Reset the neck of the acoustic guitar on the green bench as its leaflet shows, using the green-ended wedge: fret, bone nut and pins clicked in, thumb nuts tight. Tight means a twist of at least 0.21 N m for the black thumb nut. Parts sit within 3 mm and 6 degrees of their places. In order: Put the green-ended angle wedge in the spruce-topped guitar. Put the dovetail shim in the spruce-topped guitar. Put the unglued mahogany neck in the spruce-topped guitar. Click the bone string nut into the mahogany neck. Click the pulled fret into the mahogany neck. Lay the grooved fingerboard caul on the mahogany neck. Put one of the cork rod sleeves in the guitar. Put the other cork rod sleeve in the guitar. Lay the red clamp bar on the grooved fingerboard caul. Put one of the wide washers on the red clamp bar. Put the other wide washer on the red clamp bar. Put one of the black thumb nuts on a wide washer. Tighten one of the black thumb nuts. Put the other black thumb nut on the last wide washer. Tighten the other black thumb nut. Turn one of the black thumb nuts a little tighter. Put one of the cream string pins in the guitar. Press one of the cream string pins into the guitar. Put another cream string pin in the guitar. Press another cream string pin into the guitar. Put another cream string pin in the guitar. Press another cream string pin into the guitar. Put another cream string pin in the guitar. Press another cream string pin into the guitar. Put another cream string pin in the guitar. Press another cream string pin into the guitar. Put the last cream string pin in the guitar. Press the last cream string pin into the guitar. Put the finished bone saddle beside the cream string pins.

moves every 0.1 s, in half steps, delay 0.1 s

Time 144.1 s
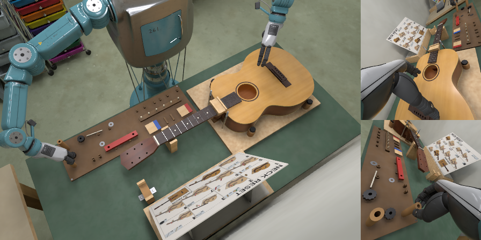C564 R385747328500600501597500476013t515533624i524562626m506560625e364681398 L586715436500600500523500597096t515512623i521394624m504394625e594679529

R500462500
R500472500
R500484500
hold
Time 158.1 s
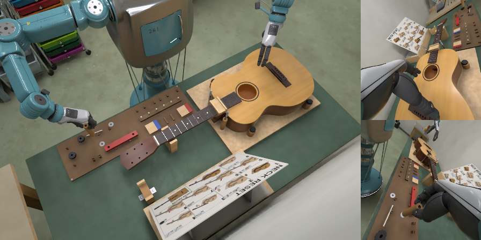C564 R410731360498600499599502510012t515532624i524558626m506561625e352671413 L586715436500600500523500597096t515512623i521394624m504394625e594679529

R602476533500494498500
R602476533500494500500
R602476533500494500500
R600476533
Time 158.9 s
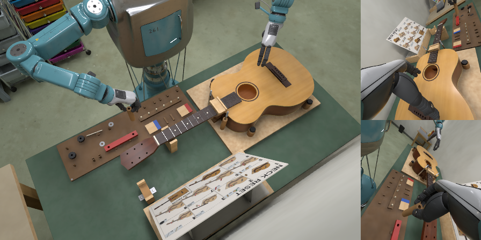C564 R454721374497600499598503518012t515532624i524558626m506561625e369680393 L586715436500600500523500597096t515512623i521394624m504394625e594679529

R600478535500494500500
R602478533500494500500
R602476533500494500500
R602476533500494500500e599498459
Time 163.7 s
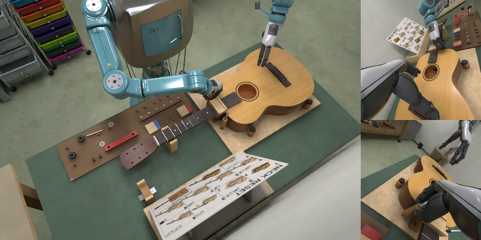C564 R531740399496600501587503549017t515530624i524560626m506563625e442696382 L586715436500600500523500597096t515512623i521394624m504394625e594679529

R496464498t500495500i500508500
R492448497500502500500t500498500m500502500
R482430493500508500500i500502500
R469426486500514500500
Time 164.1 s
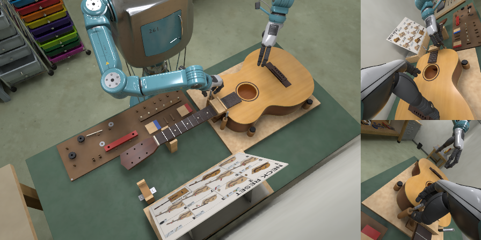C564 R529730398496600501588503547026t515526624i524568626m506567625e441691380 L586715436500600500523500597096t515512623i521394624m504394625e594679529

R446458476500524500500
R426500467500534500500t500499500i500501499m500501500
R417524462500538500500e397506484
R417532462500538500500i500501500
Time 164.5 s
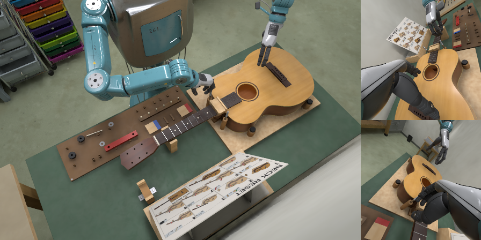C564 R515726392497600501596503526027t515526624i524568625m506568625e424690376 L586715436500600500523500597096t515512623i521394624m504394625e594679529

R417534462500538500500m500501500
R416534464500538500500t500499500i500501500m500501500
R414534464500536500500
R415532462500536500500t500499500m500501500
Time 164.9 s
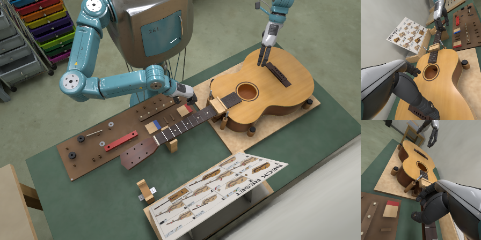C564 R497734384498600502600502498028t515525624i524569625m506569625e402692378 L586715436500600500523500597096t515512623i521394624m504394625e594680529

R417532462498538500500t500499500
R417534462498538500500t500499500i500501500m500501500
R417534462500538500500t500499500
R417532462500538500500t500498500i500501500m500501500
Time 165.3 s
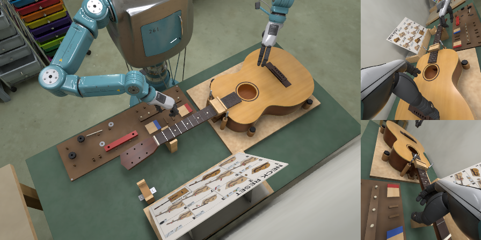C564 R479741376499600501596501471030t515524624i524570625m506570625e384692385 L586715436500600500523500597096t515512623i521394624m504394625e594680529

R417532462500538500500m500501500
R417534462498538500500i500501500m500501500
R417534462498538502500m500501500
R416532464500538500500t500499500i500501500m500501500
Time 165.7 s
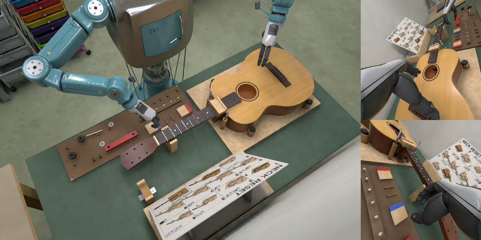C564 R461748368500600501584501445033t515523624i524571625m506571625e370689393 L586715436500600500523500597096t515512623i521394624m504394625e594680529

R414532464500538500500
R415534462500538500500i500501500m500501500
R419532462498536500500
R424530466498534500500
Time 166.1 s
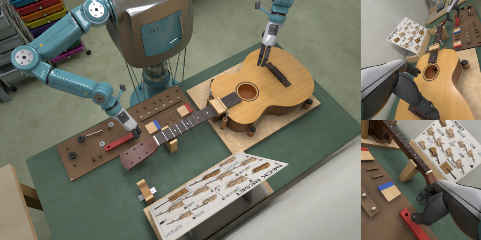C564 R443754360500600501565500424034t515522624i524572625m506572625e361684401 L586715436500600500523500597096t515512623i521394624m504394625e594680529

R440524474500528500500
R457518481500520500500
R477508490
R492502497500504502500
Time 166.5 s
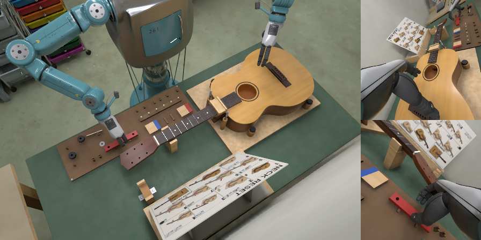C564 R434758356501600500553500415034t515522624i524572625m506572625e359681404 L586715436500600500523500597096t515512623i521394624m504394625e594680529

R500500500
hold
R500502500
R498516500
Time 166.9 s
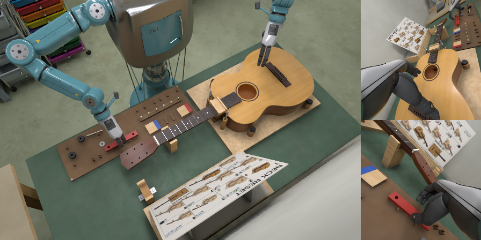C564 R433758356500600500552500415034t515522624i524572625m506572625e359681404 L586715436500600500523500597096t515512623i521394624m504394625e594680529

R498530500498500500500
R498534500
R498532500t500503500i500498500m500497500
R500520500t500505500i500496500m500495500
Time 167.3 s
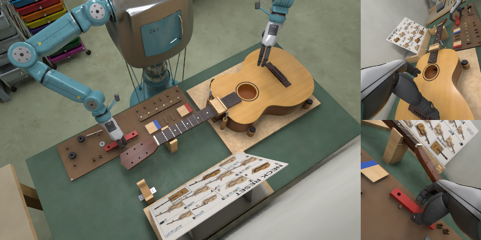C564 R433765356500600499552500415034t515523624i524572625m506572625e360684403 L586715436500600500523500597096t515512623i521394624m504394625e594680529

R500510500i500496500
R500504500t500504500i500496500m500495500
Rt500504500i500496500m500495500
Rt500504500i500496500m500495500
